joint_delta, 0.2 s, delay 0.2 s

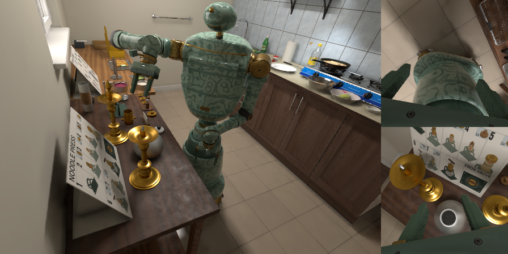R joints 111 51 -88 120 103 -102 105, 518 -210 1137, 57 -1 -82, -5 -100 -3, 56. L joints -3 1 -32 96 29 -105 65, 274 80 653, 0 0 -100, 0 -100 0, 110. Torso joints 339. Base. Camera 1182 223 1501, -80 -23 -56, -34 94 9

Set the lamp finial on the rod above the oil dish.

R563610516453636432437500 B500500500
